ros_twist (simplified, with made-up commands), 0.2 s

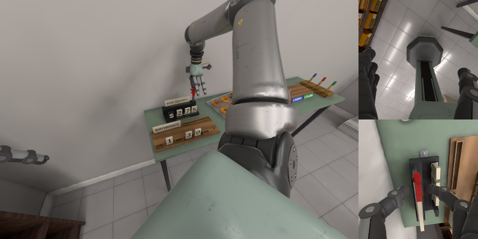R 486 -624 172, -6 4 -100, -87 48 8, 27, tips 0 -23 145, 23 100 132, 0 22 146, -23 101 130. L 392 123 350, 0 0 -100, 0 -100 0, 126, tips 0 76 145, 23 -74 147, 0 -74 147, -23 -74 147. Base. Head -48 46. Camera 108 -62 578, 46 -51 -72, -74 -67 0

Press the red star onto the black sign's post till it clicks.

right_twist: {linear: {x: -0.027, y: -0.009, z: 0.124}, angular: {x: 0.00, y: 0.00, z: 0.00}}
right_gripper: {position: 0.029}
right_thumb: {thumb_x: 0.000, thumb_y: 0.000, thumb_z: 0.000}
right_index: {index_x: 0.000, index_y: 0.000, index_z: 0.000}
right_middle: {middle_x: 0.000, middle_y: 0.000, middle_z: 0.000}
right_ring: {ring_x: 0.000, ring_y: 0.000, ring_z: 0.000}
left_twist: {linear: {x: 0.000, y: 0.000, z: 0.000}, angular: {x: 0.00, y: 0.00, z: 0.00}}
left_gripper: {position: 0.126}
left_thumb: {thumb_x: 0.000, thumb_y: 0.000, thumb_z: 0.000}
left_index: {index_x: 0.000, index_y: 0.000, index_z: 0.000}
left_middle: {middle_x: 0.000, middle_y: 0.000, middle_z: 0.000}
left_ring: {ring_x: 0.000, ring_y: 0.000, ring_z: 0.000}
cmd_vel: {linear: {x: 0.000, y: 0.000}, angular: {z: 0.00}}
head: {pan: 0.00, tilt: 0.00}
